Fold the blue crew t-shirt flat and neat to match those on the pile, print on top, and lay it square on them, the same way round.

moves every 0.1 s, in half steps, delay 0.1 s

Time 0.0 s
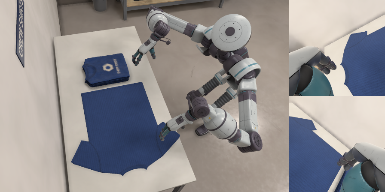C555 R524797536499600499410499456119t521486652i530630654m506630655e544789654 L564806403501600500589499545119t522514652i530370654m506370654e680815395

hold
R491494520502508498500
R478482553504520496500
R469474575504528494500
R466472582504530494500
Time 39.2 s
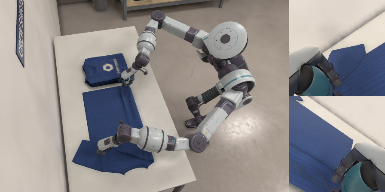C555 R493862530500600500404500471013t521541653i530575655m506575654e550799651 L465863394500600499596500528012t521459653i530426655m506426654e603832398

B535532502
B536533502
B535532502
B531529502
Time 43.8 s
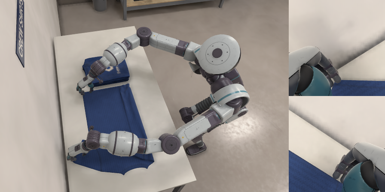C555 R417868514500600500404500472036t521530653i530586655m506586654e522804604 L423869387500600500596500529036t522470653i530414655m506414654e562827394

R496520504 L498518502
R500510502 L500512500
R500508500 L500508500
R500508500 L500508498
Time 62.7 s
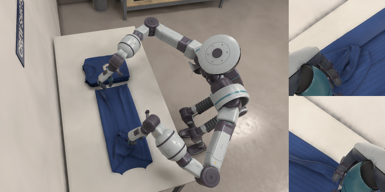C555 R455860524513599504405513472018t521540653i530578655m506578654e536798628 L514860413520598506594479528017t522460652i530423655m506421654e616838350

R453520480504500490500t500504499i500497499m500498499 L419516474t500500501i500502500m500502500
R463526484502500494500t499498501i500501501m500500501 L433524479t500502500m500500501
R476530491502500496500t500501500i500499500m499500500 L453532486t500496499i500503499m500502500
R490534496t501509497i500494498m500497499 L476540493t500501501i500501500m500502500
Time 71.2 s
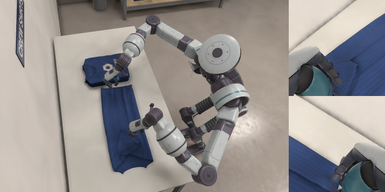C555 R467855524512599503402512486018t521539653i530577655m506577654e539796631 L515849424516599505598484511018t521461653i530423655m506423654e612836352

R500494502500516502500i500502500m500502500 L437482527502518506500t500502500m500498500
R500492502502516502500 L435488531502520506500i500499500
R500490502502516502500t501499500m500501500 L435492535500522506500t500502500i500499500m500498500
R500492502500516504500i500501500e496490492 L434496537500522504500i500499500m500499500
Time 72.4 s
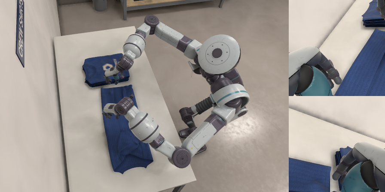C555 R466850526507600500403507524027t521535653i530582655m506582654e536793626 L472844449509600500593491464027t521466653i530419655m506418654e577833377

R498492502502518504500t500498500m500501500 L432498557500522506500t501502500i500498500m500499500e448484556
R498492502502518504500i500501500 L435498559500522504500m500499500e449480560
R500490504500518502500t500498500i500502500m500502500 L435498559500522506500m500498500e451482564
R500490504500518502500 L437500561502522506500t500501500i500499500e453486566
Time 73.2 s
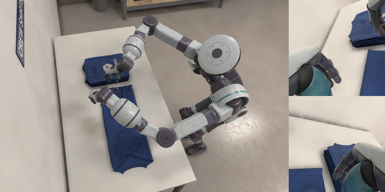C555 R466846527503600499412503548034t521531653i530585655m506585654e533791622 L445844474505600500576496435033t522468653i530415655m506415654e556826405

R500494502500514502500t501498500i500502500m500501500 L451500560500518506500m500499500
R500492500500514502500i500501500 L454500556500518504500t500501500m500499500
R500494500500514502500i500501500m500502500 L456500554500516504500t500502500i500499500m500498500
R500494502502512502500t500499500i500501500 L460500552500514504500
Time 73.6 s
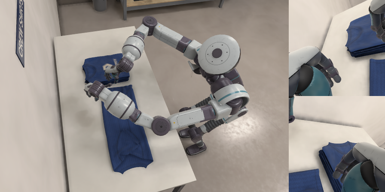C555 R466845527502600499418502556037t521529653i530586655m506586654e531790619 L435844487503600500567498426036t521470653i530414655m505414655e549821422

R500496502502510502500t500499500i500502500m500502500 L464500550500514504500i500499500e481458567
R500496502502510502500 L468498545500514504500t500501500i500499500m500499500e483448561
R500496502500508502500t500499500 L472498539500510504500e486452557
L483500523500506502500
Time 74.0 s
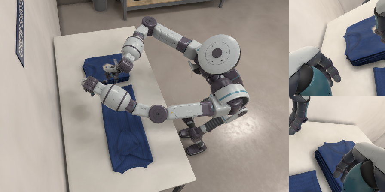C555 R466844528500600500422500563040t521528653i530588655m505588654e530789618 L428844497501600500559499419039t521472653i530412655m505412655e544812437

R500498500500502500500 L492498508
hold
hold
hold
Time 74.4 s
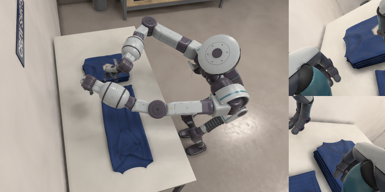C555 R466843528500600500423500564040t521528653i530588655m505589654e530789617 L427843499500600500558500418039t521472653i530412655m505412655e543808443

hold
L500502500
R498502500 L500502500
hold
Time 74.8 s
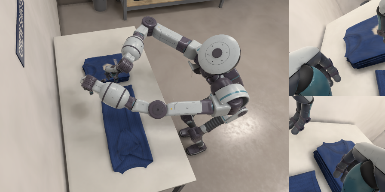C555 R466843528500600500423500564040t521528653i530588655m505589654e530789617 L427844499500600500558500418039t521472653i530412655m505412655e543808442

hold
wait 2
B500502499
B499506496
B499510493
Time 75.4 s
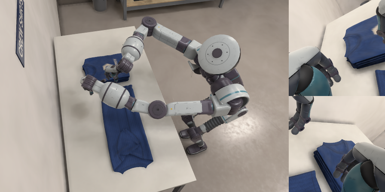C555 R465844528500600500423500564040t521528653i530588655m505589654e530790617 L427844499500600500558500418039t521472653i530412655m505412655e543809442

B499514490
B499518487
B498523484
B498526482
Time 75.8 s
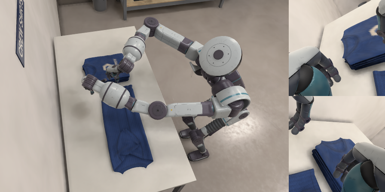C555 R468844528500600500425500566040t521528653i530588655m505589654e535790616 L428844500500600500555500417039t521472653i530412655m505412655e543809441

B498529480
B498532478
B498534476
B498536474
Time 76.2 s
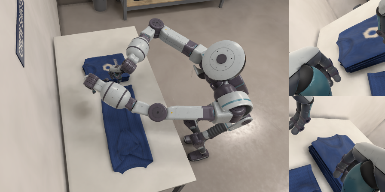C555 R473844528500600500429500570040t521528653i530588655m505589654e545790612 L432844503500600500550500414039t521472653i530412655m505412655e543809437

B498538473
B498539472
B498539472
B498540472
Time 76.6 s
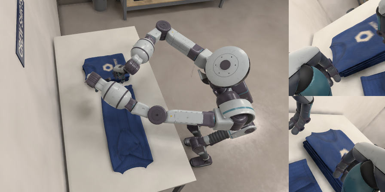C555 R480844529500600500435500576040t521528653i530588655m505589654e558790607 L437844507500600500544500410039t521472653i530412655m505412655e543809432

B498540473
B498539473
B497537474
B497536474
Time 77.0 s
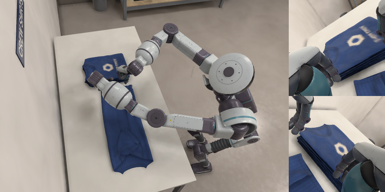C555 R487844528500600500441500581040t521528653i530588655m505589654e571790600 L442844510500600500536500407039t521472653i530412655m505412655e542809427

B498534476
B499531478
B498528480
B498525482
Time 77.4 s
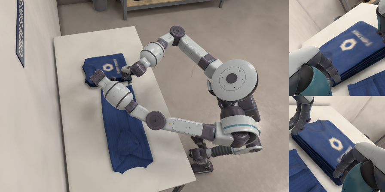C555 R493843528500600500447500585040t521528653i530588655m505589654e582790593 L448843513500600500529500404039t521472653i530412655m505412655e541809423

B498522485
B499518488
B499514490
B499510493
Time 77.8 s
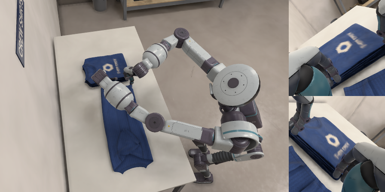C555 R497843527500600500451500587040t521528653i530588655m505589654e589790588 L451843514500600500525500403039t521472653i530412655m505412655e540809420

B500505496
hold
hold
hold
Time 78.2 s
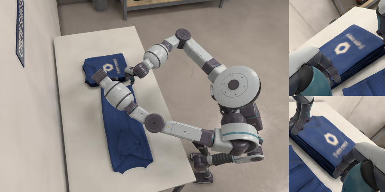C555 R498843527500600500452500588040t521528653i530588655m505589654e591790587 L452844514500600500524500403039t521472653i530412655m505412655e540809419

hold
hold
R500514500500502500500 L500514502
R498530502500504500500 L498532506500502500500e500502502
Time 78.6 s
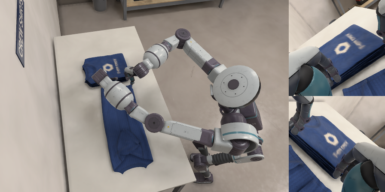C555 R498844527500600500452500588040t521528653i530588655m505589654e591790587 L452844515500600500524500403039t521472653i530412655m505412655e540809419

R498546504500506500500 L496548510e502504504
R496550504500508500500 L494552510500502500500e502502508
R498554504500508500500 L496556510e502504510
R498556504500508500500 L496558510500502500500e505504516
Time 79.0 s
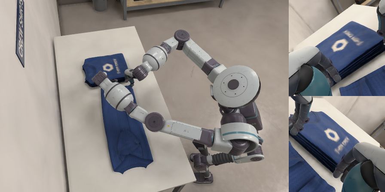C555 R498852528500600500456500590040t521528653i530588655m505589654e590793586 L451852516500600500522500403039t521472653i530412655m505412655e540809421

R498554504500508500500 L496556510e505506522
R498552504500508500500 L497554512502504500500e509508526
R498544504500508500500 L496548508e507510524
R498538502500506500500 L496540506
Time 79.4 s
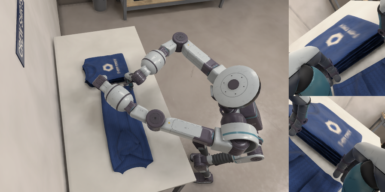C555 R498863528500600500461500592040t521528653i530588655m505589654e588798585 L451864518500600500521500402040t521472653i530412655m505412655e541810425

R498524500 L498526504
R500516500 L500514502
R502510500 L500510500
R502510498 L500510500
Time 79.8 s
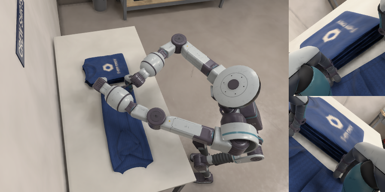C555 R497869529500600500463500593040t521528653i530588655m505589654e588800585 L450870519500600500520500402040t521472653i530412655m505412655e543813428

R500512500 L500512500
R498512500 L500510502
R498512500 L500510500
R500510500 L500510500
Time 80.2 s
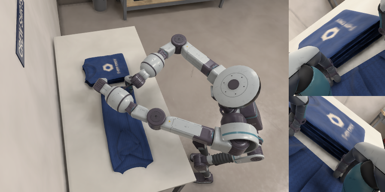C555 R497871529500600500463500593040t521528653i530588655m505588654e587801585 L450872519500600500520500402040t521472653i530412655m505412655e543814429

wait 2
Rm501500501
Li499500500
Rt500499501
Lt500501501m501500500
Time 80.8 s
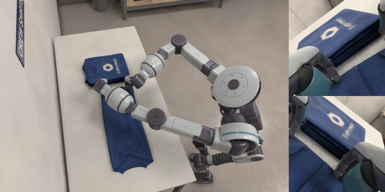C555 R497872529500600500463500593040t521528653i530588655m506588655e587802585 L450873519500600501520500402040t521472653i530412655m505412655e543814429

L498504500i500499500
hold
Rm499501500
Rt500500499 Lt500501500
hold
Rt500502499i500498500m500499500 L500504500t500499500i500502500m499502500
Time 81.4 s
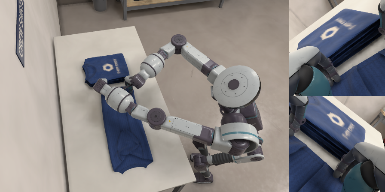C555 R497872529500600500463500593041t521527653i530588655m506588654e587802585 L450873519500600500520500402040t521472654i530412655m506412655e543814429

R500506498t500505500 L500504498t500495499m499501500
R502506496t501513498i500492499m500496499 L500504496t501489498i500506499m500503499
R502504494t502524494i500485496m500493498 L500504494t502481495i500512497m500506498
R502504494500500500500t503533489i499479494m501488497 L502504494t502475492i500517495m500509497
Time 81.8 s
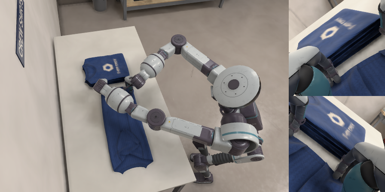C555 R498872528500600500463500593028t522536652i530583654m506585654e587802584 L450873519500600500520500402029t522465652i530416654m506414654e543815428

R502504494i499483495m501490497 L500504494t502474491i500517495m500510497
R502502494t501514495m500492498 L502502494i500512496m501507498
R502502494t501510497i500490497m500495499 L502500494i500510497m501505499
R504502494t501508498i500491498m500496500 L502500494t501487496i500511497m500505500
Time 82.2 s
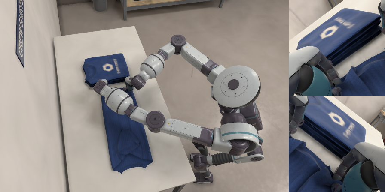C555 R498872527500600500463500593001t523553648i529573652m506576651e587802584 L451874517500600500520500402002t523447648i530427651m506423651e542815425

R504502494t501506499 L500502494t501489496
R502502494t500505499i500492498m500496500 L500502494t501487496i499512497m500506499
R502502494t500505499 L502502494t501489497
R502504494t500507498i500491497m500496499 L502502494t501487495i500513496m500506498
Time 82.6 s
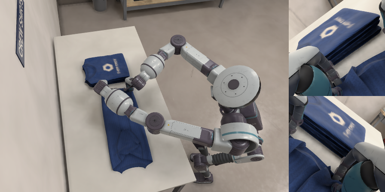C555 R498872526500600500463500593001t523552649i529573653m506574653e586802584 L451874516500600500520500402000t523447649i529427653m506426652e541816422

R502504494t501509497i500490497m500495499 L500502492t501487495i500513496m500505499
R502504496t501513495i500487496m500494498 L500502492t501484494i500515495m500506499
R502504496t502521491i500482493m500491497 L500502494t502481492i499517494m500507498
R502504494t502522490i500481492 L502504494t502478491i499519493m501508497
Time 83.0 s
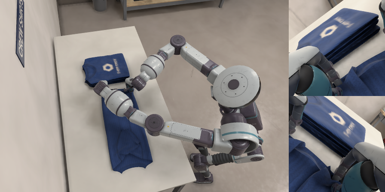C555 R499872525500600500463500593000t523552650i529572653m506572653e586802583 L451874515500600500520500402000t523447650i530428654m506428653e540816419

R502504494t503523489i500480492m501491496 L502504494t502476489i499521492m501509496
R502504494t503524489 L500504494t503475489
R502504494m501491496 L500504494t503475488i501522491
R502504494 L500504494t503474488i501522491m500509497
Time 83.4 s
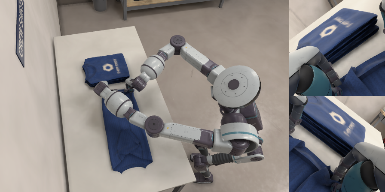C555 R499872523500600500463500593000t524553650i531572654m506572653e585802583 L451874514500600501520500402000t522447650i528428654m506429653e540817417

Rt502524489i498479491m500490496
hold
Lt503473488i499523491m501509496
Rt503525489i500478491
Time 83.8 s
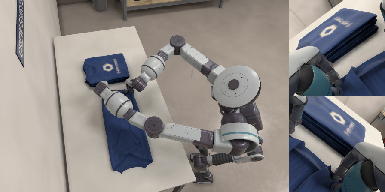C555 R500872522500600500463500593000t523553650i529573654m506571653e585802583 L452874513500600501520501402000t523447650i529428654m506430653e539817416

Lt503473487i500523490
Lt503472487i501524490m500510496
Ri500477491m501490496 Li502524490
Rt503525488
hold
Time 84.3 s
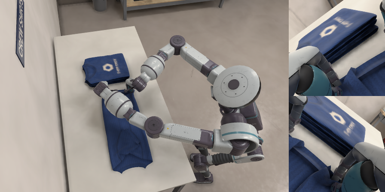C555 R500872523500600500463500593000t524553650i531572654m506571654e585802583 L452873513500600501520501402000t523447651i529428655m506431653e539817416

Rt502527487m500489495
R498498498 L500498498t502471486
R502466490i497477490 L504464490
R505430480e496452492 L505430480i498524490e488460458
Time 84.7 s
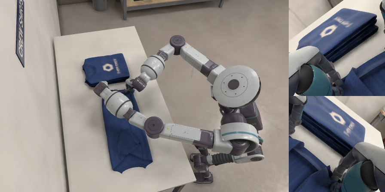C555 R500871522500600500463500593000t524552650i532572654m505570653e585802582 L452873513500600500520500402000t524447651i531428655m506432653e539817415

R509420474e493430488 L507418474
R509432470e489428480 L511432469m500507496
R507450472502500500500 L509450470
R505454472 L505452470502500500500
